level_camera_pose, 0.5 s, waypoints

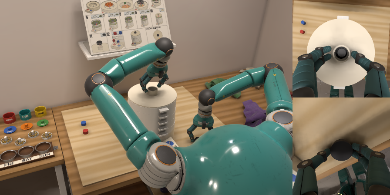R 264 846 1006, -1 100 1, 99 1 -13, 52, tips 0 -35 146, 12 34 147, -12 34 147. L 35 600 1076, -16 92 36, 92 0 40, 50, tips 0 34 146, 12 -33 147, -12 -33 147. Base. Camera 874, 1 52 85, 100 -1 0
R566712502499600501599501487052t500500500i500500500m500500500 L509650519484592536592500540050t500500500i500500500m500500500 B500500500

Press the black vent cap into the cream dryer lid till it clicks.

R565701501499600501599501487036t500510498i500493499m500493499 L484650522478597512546500589053t500501500i500499500m500499500
